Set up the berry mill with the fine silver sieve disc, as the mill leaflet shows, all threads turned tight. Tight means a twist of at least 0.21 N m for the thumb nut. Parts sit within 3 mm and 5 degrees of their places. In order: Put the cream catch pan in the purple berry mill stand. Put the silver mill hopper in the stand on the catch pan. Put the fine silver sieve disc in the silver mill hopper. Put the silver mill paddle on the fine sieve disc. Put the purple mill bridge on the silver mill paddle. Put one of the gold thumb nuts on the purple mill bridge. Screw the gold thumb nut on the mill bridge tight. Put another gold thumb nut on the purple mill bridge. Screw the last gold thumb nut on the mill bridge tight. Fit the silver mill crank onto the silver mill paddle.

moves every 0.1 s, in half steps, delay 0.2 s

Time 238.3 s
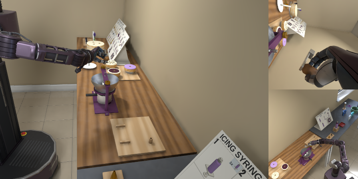C529 R469603504581544539475465591018t513524604i520555605m506555605r492535547l482535543e384572437

R502534502483486469500
R502534502483488471500
R500536502485488474500e506520510
R500538502489490480500e504522510
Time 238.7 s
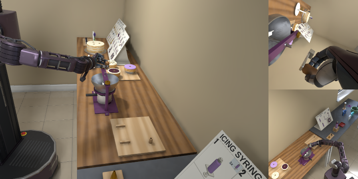C529 R471610504585531542461484591018t513524604i520555605m506555605r492535547l482535543e386579439

R498540504492494486500
R498524504
R498506502
hold
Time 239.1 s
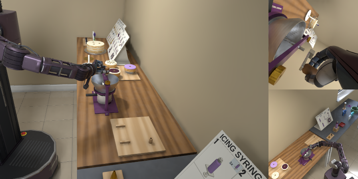C529 R471619505586522545454497589018t513524604i520555605m506555605r492535547l482535543e387584441

hold
hold
R496506502500506498500
R494514500500510496500
R494516500500508496500
